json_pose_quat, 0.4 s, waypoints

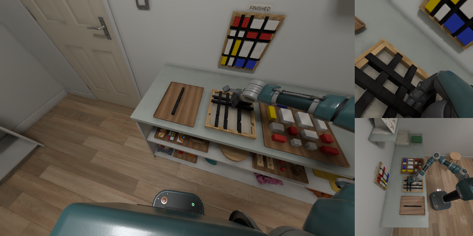R 626 -257 38, 1 -1 -100, 99 -15 1, 11, tips 15 34 124, 23 60 125, 7 60 126, -10 42 56, -22 42 51. Base. Camera 126 5 553, 58 7 -81, 12 -99 0
{"arm": {"position": [0.626, -0.257, 0.038], "rotation": [0.009, 0.759, 0.651, 0.000], "gripper": 0.011, "thumb": [0.015, 0.034, 0.124], "index": [0.023, 0.060, 0.125], "middle": [0.007, 0.060, 0.126], "ring": [-0.010, 0.042, 0.056], "little": [-0.022, 0.042, 0.051]}, "base": [0.000, 0.000, 0.000]}

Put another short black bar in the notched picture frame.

{"arm": {"position": [0.626, -0.257, 0.035], "gripper": 0.000, "thumb": [0.016, 0.047, 0.119], "index": [0.022, 0.054, 0.123], "middle": [0.006, 0.052, 0.122], "ring": [-0.011, 0.042, 0.056], "little": [-0.021, 0.041, 0.051]}}
